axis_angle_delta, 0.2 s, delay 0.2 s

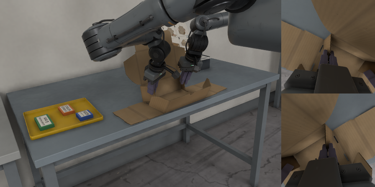R 516 -99 846, 39 4 -92, -31 -93 -18, 8. L 516 85 846, 40 -4 -92, 29 -94 17, 8. Base. Camera -378 683 1264, 79 -48 -37, -54 -84 -6

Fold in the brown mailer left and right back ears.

right position: -0.6 -2.0 0.1; rotation: -0.06 -0.04 1.00 18.0; gripper: 4.0
left position: -0.5 2.1 0.1; rotation: 0.06 -0.01 -1.00 18.0; gripper: 4.0
base: 0.0 0.0 0.0
